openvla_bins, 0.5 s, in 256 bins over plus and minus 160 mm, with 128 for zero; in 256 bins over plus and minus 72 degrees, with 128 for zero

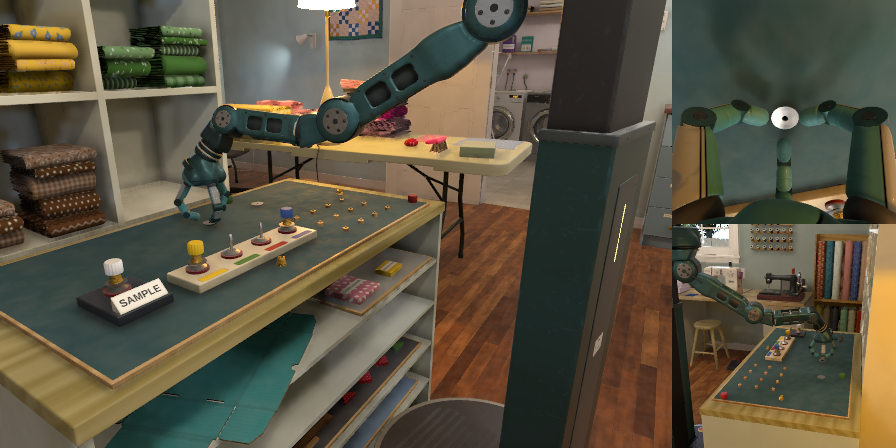R -306 -10 1119, 1 95 32, 100 -4 7, 39, tips 0 -28 136, 24 14 136, -24 14 136. Base. Camera 1145, -1 -95 -32

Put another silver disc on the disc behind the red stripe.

128 130 129 128 128 128 68 128 128 128 128 128 128 128 128 128 128 128 128
